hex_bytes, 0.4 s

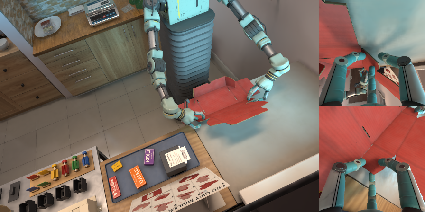R 87 988 547, 66 74 10, 54 -39 -74, 36, tips 0 -26 147, 22 13 146, -22 13 146. L 415 987 669, -57 74 -36, 74 28 -61, 36, tips 0 26 147, 22 -13 147, -22 -13 147. Base. Camera 1802, -13 82 56, 99 16 0

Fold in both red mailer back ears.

80D7FD7FB800800800C078008137F98008008008008008007FB7FD7FB800800800C0F8007F380080080080080E80B800800800800
